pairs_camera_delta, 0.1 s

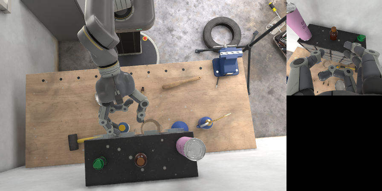R -53 81 692, 22 83 51, -96 28 -5, 60, tips 0 -43 176, 30 39 178, 0 40 178, -30 -25 119. Camera 1436, 0 -16 -99

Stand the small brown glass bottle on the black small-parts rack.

position x=-1 y=-5 z=+0 rotation rx=+0.6 ry=-0.1 rz=-0.1 grip=-1 thumb thumb_x=+0 thumb_y=+0 thumb_z=+0 index index_x=+0 index_y=+1 index_z=+0 middle middle_x=+0 middle_y=+1 middle_z=+0 ring ring_x=+0 ring_y=+0 ring_z=+1
